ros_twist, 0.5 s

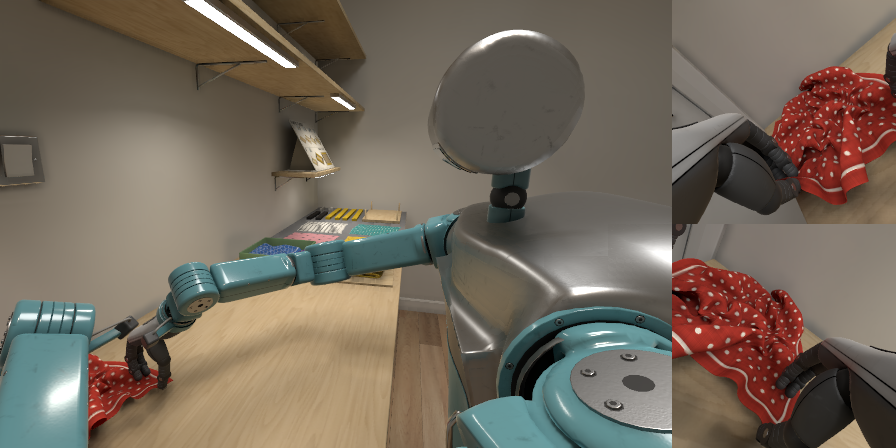R 693 -59 797, 3 3 -100, 97 -23 2, 42, tips 15 18 124, 21 75 125, 4 75 125. L 715 114 837, 3 -11 -99, -100 6 -4, 2, tips 16 -41 122, 21 -56 124, 4 -59 124. Base. Camera 245 406 1220, 20 -96 -22, -98 -21 1

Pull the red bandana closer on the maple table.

right_twist: {linear: {x: 0.000, y: 0.000, z: -0.008}, angular: {x: 0.00, y: 0.00, z: 0.00}}
right_gripper: {position: 0.042}
right_thumb: {thumb_x: 0.000, thumb_y: 0.000, thumb_z: 0.000}
right_index: {index_x: 0.000, index_y: 0.000, index_z: 0.000}
right_middle: {middle_x: 0.000, middle_y: 0.000, middle_z: 0.000}
left_twist: {linear: {x: 0.000, y: 0.000, z: 0.000}, angular: {x: 0.00, y: 0.00, z: 0.00}}
left_gripper: {position: 0.002}
left_thumb: {thumb_x: 0.000, thumb_y: 0.000, thumb_z: 0.000}
left_index: {index_x: 0.000, index_y: 0.000, index_z: 0.000}
left_middle: {middle_x: 0.000, middle_y: 0.000, middle_z: 0.000}
cmd_vel: {linear: {x: 0.000, y: 0.000}, angular: {z: 0.000}}
